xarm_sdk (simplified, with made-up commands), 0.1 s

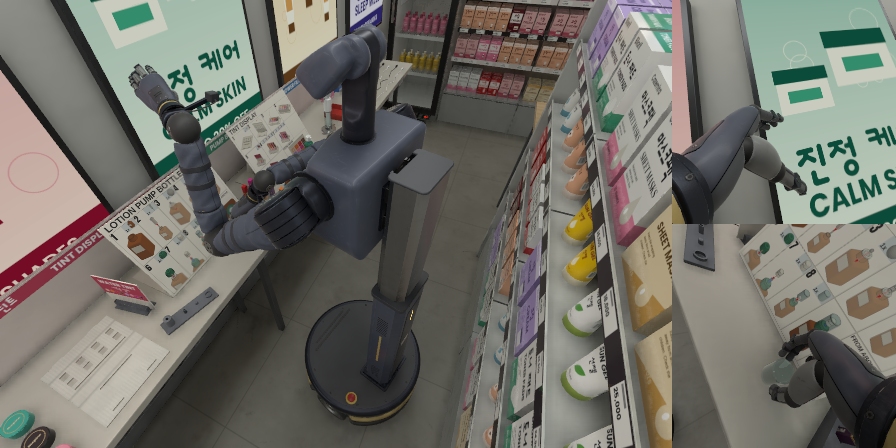R 480 98 862, 0 0 -100, 65 76 -1, 47, tips 15 16 124, 24 79 125, 6 79 125, -10 40 66, -21 39 60. L 611 132 1367, 82 -41 -41, -50 -16 -85, 96, tips 15 12 123, 21 -106 124, 4 -106 125, -13 -107 122, -28 -104 102. Base. Camera -308 520 1731, 44 -53 -72, -79 -62 -3
right.set_servo_cartesian([479.5, 98.5, 861.5, -179.7, 0.0, 139.2])
right.set_gripper_position(420)
right.move_thumb(14.9, 16.5, 123.9)
right.move_index(23.7, 78.8, 125.1)
right.move_middle(6.5, 79.1, 125.0)
right.move_ring(-10.0, 40.1, 66.4)
right.move_little(-21.4, 39.0, 59.8)
left.set_servo_cartesian([610.9, 132.1, 1366.6, -115.6, -19.8, -107.6])
left.set_gripper_position(850)
left.move_thumb(15.1, 12.0, 123.1)
left.move_index(21.1, -105.7, 124.2)
left.move_middle(4.0, -106.2, 125.3)
left.move_ring(-12.5, -106.9, 121.5)
left.move_little(-28.1, -104.4, 102.2)
base.move(0.0, 0.0, 0.0)

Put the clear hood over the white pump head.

right.set_servo_cartesian([479.8, 98.6, 860.4, -180.2, -0.1, 138.7])
right.set_gripper_position(349)
right.move_thumb(15.4, 19.9, 124.7)
right.move_index(23.7, 73.8, 125.1)
right.move_middle(6.5, 74.1, 125.0)
right.move_ring(-10.1, 40.2, 66.8)
right.move_little(-21.1, 39.1, 60.1)
left.set_servo_cartesian([610.8, 131.9, 1366.7, -115.6, -19.8, -107.6])
